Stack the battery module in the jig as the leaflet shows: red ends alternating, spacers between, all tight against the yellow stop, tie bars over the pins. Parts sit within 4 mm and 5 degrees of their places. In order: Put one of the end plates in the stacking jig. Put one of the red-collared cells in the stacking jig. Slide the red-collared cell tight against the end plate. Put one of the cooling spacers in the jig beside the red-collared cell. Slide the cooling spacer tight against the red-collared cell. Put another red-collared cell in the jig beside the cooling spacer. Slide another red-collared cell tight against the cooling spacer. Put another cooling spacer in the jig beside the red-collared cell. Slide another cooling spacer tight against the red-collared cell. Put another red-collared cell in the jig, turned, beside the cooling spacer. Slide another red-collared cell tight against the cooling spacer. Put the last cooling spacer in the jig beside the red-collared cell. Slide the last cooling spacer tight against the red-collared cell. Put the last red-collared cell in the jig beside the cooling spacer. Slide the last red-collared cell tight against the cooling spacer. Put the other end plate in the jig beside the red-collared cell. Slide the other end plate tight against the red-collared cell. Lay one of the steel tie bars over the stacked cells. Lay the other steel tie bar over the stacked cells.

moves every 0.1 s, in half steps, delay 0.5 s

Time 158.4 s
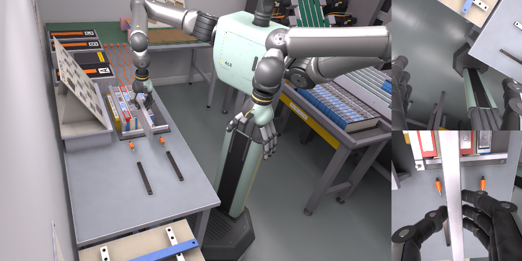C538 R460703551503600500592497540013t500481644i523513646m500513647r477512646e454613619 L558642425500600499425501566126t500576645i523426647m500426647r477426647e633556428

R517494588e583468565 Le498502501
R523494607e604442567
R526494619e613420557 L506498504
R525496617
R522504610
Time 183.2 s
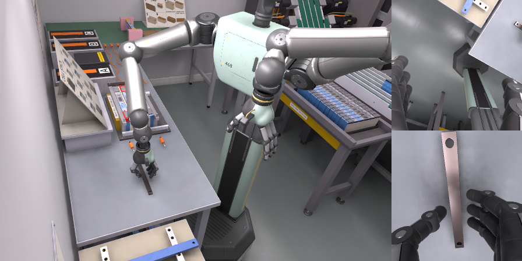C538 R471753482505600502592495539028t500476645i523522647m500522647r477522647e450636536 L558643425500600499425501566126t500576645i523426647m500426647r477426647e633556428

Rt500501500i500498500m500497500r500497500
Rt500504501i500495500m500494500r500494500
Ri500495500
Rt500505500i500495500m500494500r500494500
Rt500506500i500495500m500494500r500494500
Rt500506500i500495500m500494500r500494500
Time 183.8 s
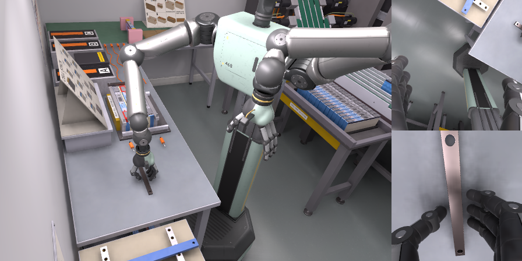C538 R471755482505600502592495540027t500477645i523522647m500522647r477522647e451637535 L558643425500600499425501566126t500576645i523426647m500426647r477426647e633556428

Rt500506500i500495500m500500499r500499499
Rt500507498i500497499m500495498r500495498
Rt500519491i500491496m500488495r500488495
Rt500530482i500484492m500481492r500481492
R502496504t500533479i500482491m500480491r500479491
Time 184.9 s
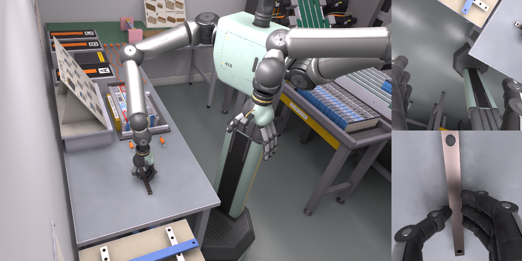C538 R471754482505600502592494540011t500485644i523514646m500514647r477513647e451637536 L558643425500600499425501566126t500576645i523426647m500426647r477426647e633556428

R498396520500510500500
R497410545502524499500
R494444580502542499500
R493476609500558500500
R491494625500566500500
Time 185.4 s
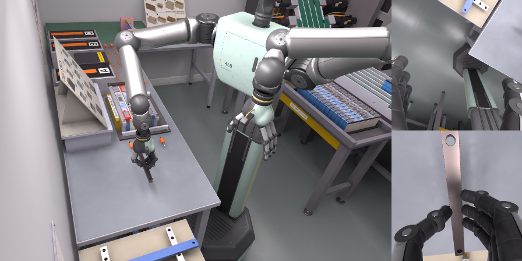C538 R471730482505600502592495539011t500485644i523514646m500514647r477513647e445622540 L558643425500600499425501566126t500576645i523426647m500426647r477426647e633557428

R490496628501570497500
R492498627501570497500e505498632
R492498622502568499500
R489496619500568500500
R481498622500570500500
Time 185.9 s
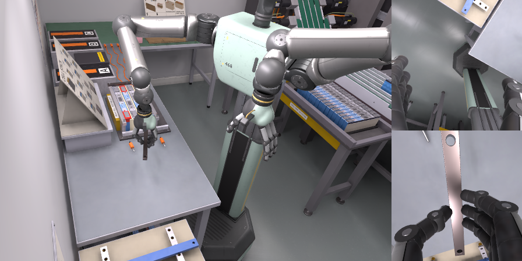C538 R469717504505600499600495498011t500485644i523514646m500514647r477513647e440617566 L558643425500600499425500566126t500576645i523426647m500426647r477426647e633557428

R471498618502572499500
R461498609502570499500
R460500586500558500500
R465506562500544500500
R481512532503524501500
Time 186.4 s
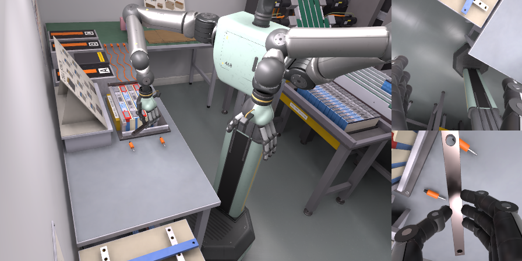C538 R466717537504600496578494437011t500485644i523514646m500514647r477513647e447617605 L558643425500600499425501566126t500576645i523426647m500426647r477426647e633556428

R495516509
R504510498
R504500500500500500500
hold
hold
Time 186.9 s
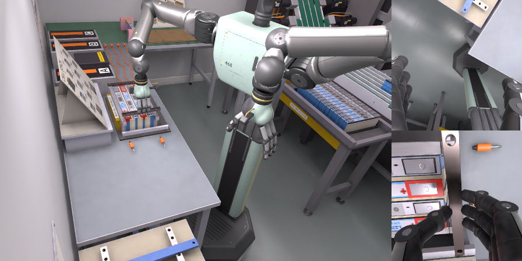C538 R457719559503600495540494408011t500485644i523514646m500514647r477513647e460615627 L558642425500600499425501566126t500576645i523426647m500426647r477426647e632556428

hold
hold
R503496497
R505496496
hold
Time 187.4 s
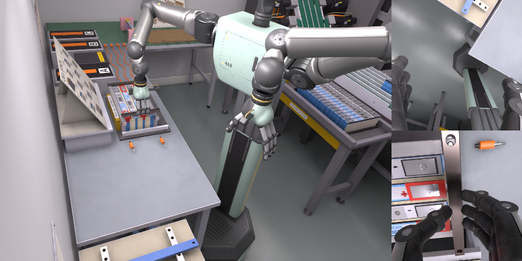C538 R457721559503600495540495408011t500485644i523514646m500514647r477513647e460615627 L558642425500600499425501566126t500576645i523426647m500426647r477426647e632556428

hold
hold
R503502501502500504500
R502506499505498507500
R502506499507498506500
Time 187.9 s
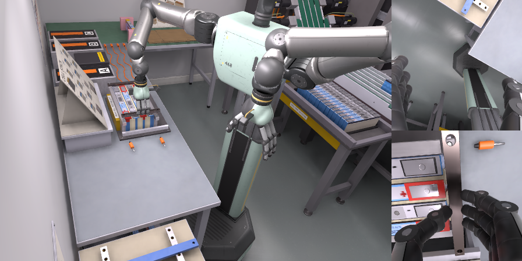C538 R457721558503600495540495408011t500485644i523514646m500514647r477513647e459615626 L558643425500600499425501566126t500576645i523426647m500426647r477426647e632556428

R502506499507498506500
R504508500
R504510500
R503512503
R503514501
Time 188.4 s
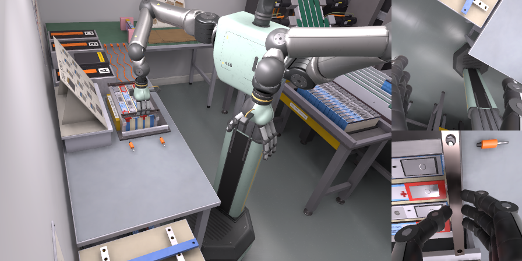C538 R457722558499600498541499409011t500485644i523514646m500514647r477513647e457616624 L558642425500600499425501566126t500576645i523426647m500426647r477426647e632556428

R503516501
R503516501
R503508501
hold
hold
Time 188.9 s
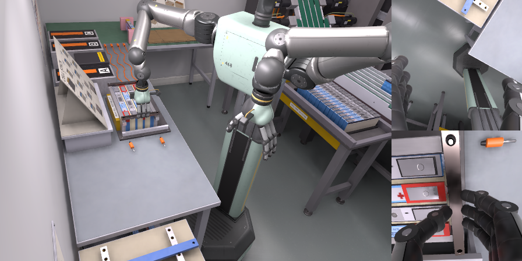C538 R457726558498600500541501409011t500485644i523514646m500514647r477513647e455617621 L558642425500600499425501566126t500576645i523426647m500426647r477426647e632556428

R503500501t500525487i500485494m500485494r500484493
R503500501503500501500t500509496i500495498m500495498r500494498
Rt500499500i500501500m500501500r500501500
R503498501
R503482501i500501500m500501500r500501500
R503462501t500500499i500501500m500501500r500501500
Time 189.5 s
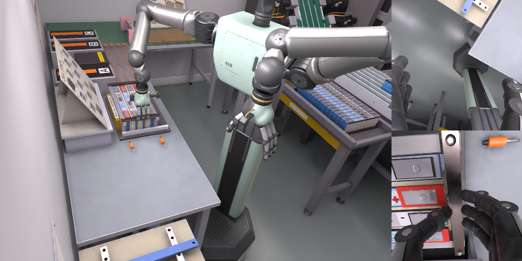C538 R457729558498600500541501409011t500485644i523514646m500514647r477513647e455618620 L558642425500600499425501566126t500576645i523426647m500426647r477426647e632556428

R505442502t500498500i500503500m500503500r500503500
R510428504499500498500t500493500i500507500m500507500r500508500
R518418508t500490500i500509500m500510500r500510499
R524418510499500498500t500488500i500511500m500512500r500512499
R521436509t500487500i500512500m500512500r500512500
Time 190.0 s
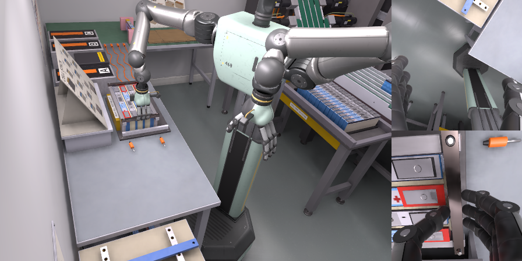C538 R457726558498600501541502409015t500482645i523515646m500515647r477515647e455617621 L558643425500600499425501566126t500576645i523426647m500426647r477426647e632556428

R514454507t500487500i500512500m500512500r500512500
R508476503t500487500i500512500m500512500r500512500
Rt500487500i500512500m500512500r500512500
Rt500487500i500512500m500512500r500512500
Rt500487500i500512500m500512500r500512500
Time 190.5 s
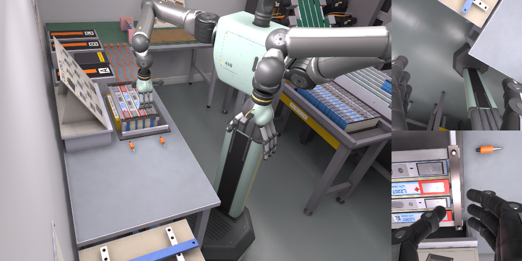C538 R460707560499600500541500409036t500472645i523526647m500526647r477526646e461614629 L558642425500600499425501566126t500576645i523426647m500426647r477426647e632556428

Rt500487500i500512500m500512500r500512500
Rt500487500i500512500m500512500r500512500
R503498503t500487500i500512500m500512500r500512500
Rt500486500i500512500m500511500r500512500
Rt500488500i500512500m500511500r500511500
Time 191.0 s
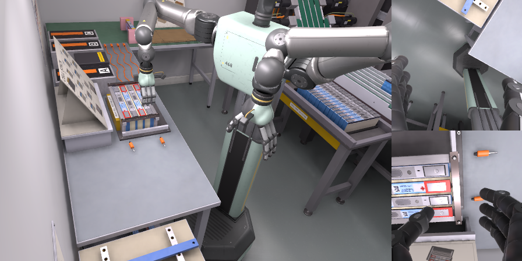C538 R461703560499600500541500409071t500455645i523543647m500544647r477544647e462613629 L558643425500600499425501566126t500576645i523426647m500426647r477426647e632556428

R504498500t500490500i500511499m500511499r500511499
Rt500494501i500510500m500511499r500510500
Rt500494500
Rt500495500i500503500
Rt500496499
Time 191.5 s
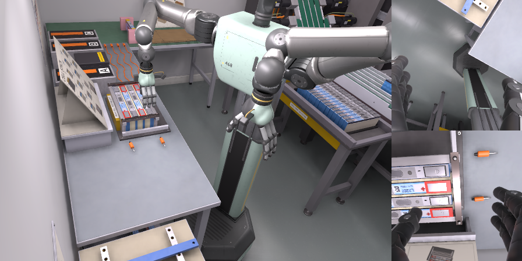C538 R462702560499600500541500409108t500436645i523562647m500562647r477562647e462613629 L558642425500600499425501566126t500576645i523426647m500426647r477426647e632556428

hold
hold
hold
hold
hold
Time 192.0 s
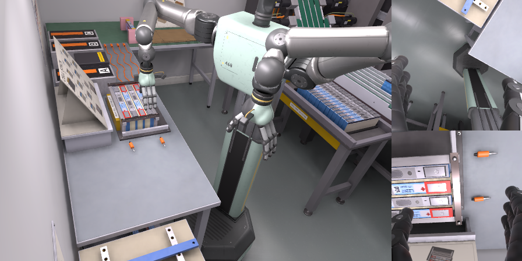C538 R462702560499600500541500409126t500426645i523574647m500574646r477574647e462613629 L558642425500600499425501566126t500576645i523426647m500426647r477426647e632556428

hold
hold
hold
hold
hold
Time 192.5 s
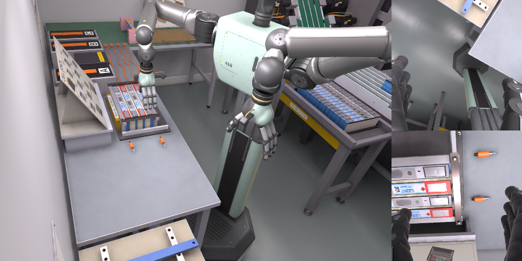C538 R462702560499600500541500409126t500425645i523574647m500574646r477574647e462613629 L558642425500600499425501566126t500576645i523426647m500426647r477426647e632556428

hold
hold
hold
hold
hold
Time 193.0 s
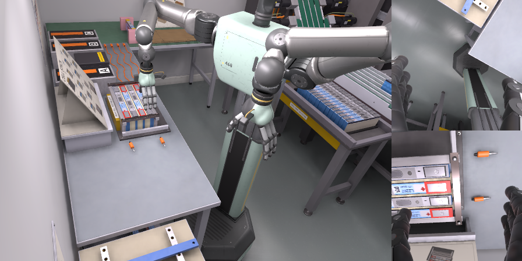C538 R462702560499600500541500409126t500425645i523574647m500574646r477574647e462613629 L558642425500600499425501566126t500576645i523426647m500426647r477426647e632556428

done
